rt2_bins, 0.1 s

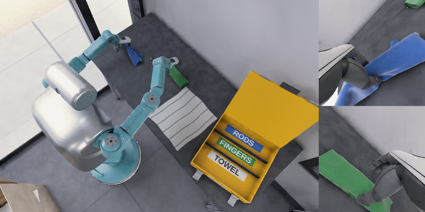R 707 -11 59, 6 0 -100, 99 -9 6, 72, tips 15 3 124, 21 91 125, 4 91 125. L 603 351 32, 0 0 -100, -100 10 0, 0, tips 15 -34 124, 17 -49 124, 4 -44 124. Base. Camera 118 -579 1339, 24 31 -92, 73 -69 -4

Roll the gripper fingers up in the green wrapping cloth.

0 128 128 128 128 128 128 62 128 128 128 128 128 128 128 128 128 128 128 128 128 128 128 255 128 128 128 128 128 128 128 128 128 128 128 128
